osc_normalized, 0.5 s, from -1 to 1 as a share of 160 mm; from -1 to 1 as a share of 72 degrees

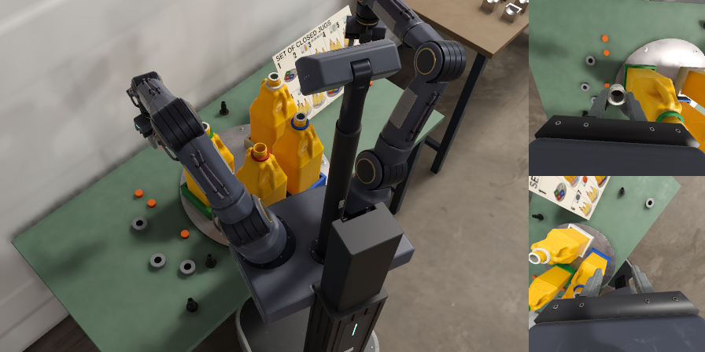R 399 -324 491, 0 0 -100, -52 -85 0, 53. L 454 305 349, 1 0 -100, 30 -95 0, 36. Base. Camera -622 457 1620, 53 -24 -81, -42 -91 0

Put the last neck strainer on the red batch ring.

[0.000, 0.000, 0.000, 0.000, 0.000, 0.000, 0.04, -0.373, -0.529, 0.401, 0.000, 0.000, 0.000, 0.52, 0.000, 0.000, 0.000]
